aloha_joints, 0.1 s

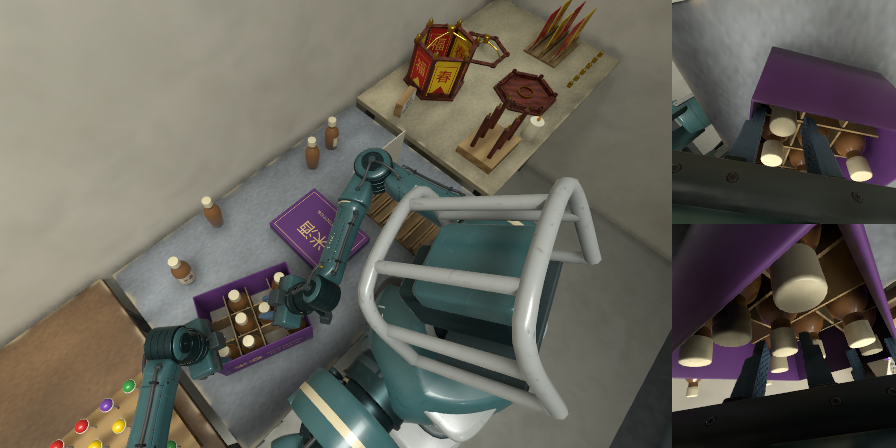R joints 83 -1 -102 113 38 -75 85, 347 155 134, 50 41 -77, -63 78 0, 32. L joints 67 78 -74 122 95 -81 -69, 340 290 133, -8 -22 -97, 93 -36 0, 38. Torso joints 369. Base. Camera 89 227 1008, 31 -36 -88, -71 -71 4
[1.163, 1.369, -1.295, 2.137, 1.659, -1.416, -1.199, 0.35, 1.444, -0.019, -1.788, 1.980, 0.661, -1.315, 1.492, 0.30, 0.369, 0.000, 0.000, 0.000]

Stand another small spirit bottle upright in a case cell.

[1.163, 1.370, -1.295, 2.136, 1.662, -1.421, -1.201, 0.37, 1.444, -0.019, -1.788, 1.981, 0.661, -1.316, 1.492, 0.37, 0.369, 0.000, 0.000, 0.000]
